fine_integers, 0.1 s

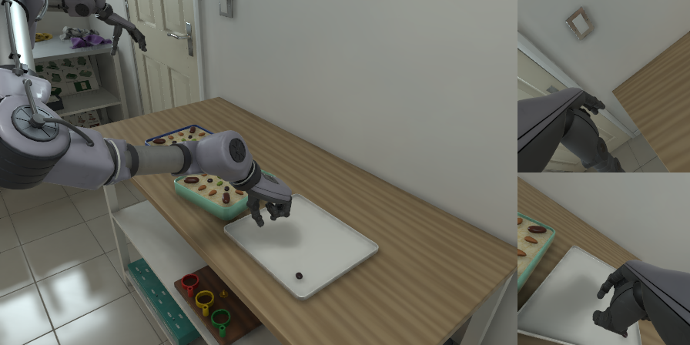R 374 -515 84, 0 0 -100, 98 -18 0, 10, tips 15 29 124, 22 64 126, 5 43 74, -11 40 66, -27 38 60. L 454 443 250, 0 0 -100, -100 0 0, 96, tips 15 12 123, 26 -105 124, 5 -106 125, -16 -106 122, -40 -102 103. Base. Camera -62 -1054 613, 52 69 -51, 80 -60 1
37367,-51508,8369,-24138,-20087,-32,974,1477,2906,12405,2198,6424,12565,500,4334,7409,-1130,4005,6598,-2705,3765,5962,45363,44315,25045,22187,-22225,20,9600,1502,1198,12309,2592,-10543,12444,500,-10619,12530,-1612,-10632,12169,-3972,-10202,10319,0,0,0

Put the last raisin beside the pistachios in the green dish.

37068,-57273,8070,-25878,-17788,-33,967,1486,2901,12403,2180,6430,12563,500,4335,7420,-1132,4005,6608,-2718,3755,5919,45386,44303,25069,22193,-22229,8,9600,1500,1194,12310,2592,-10540,12445,500,-10616,12531,-1611,-10632,12169,-3972,-10201,10319,-1,-3,-1
